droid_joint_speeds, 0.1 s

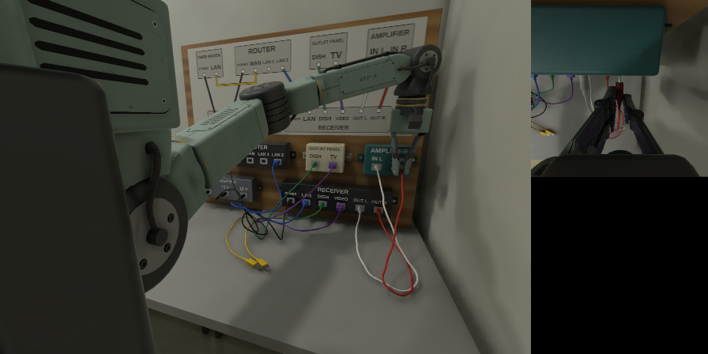R joints 0 108 84 61 -98 -101 -63, 774 -333 993, 10 1 -99, 1 -100 -1, 11. Torso joints 609. Base. Camera 80 -220 1130, 90 35 -25, 35 -94 -2

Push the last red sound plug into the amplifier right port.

[0.03, -0.02, 0.00, -0.08, 0.03, 0.02, 0.06, 0.95, 0.001, 0.000, 0.000, 0.00]
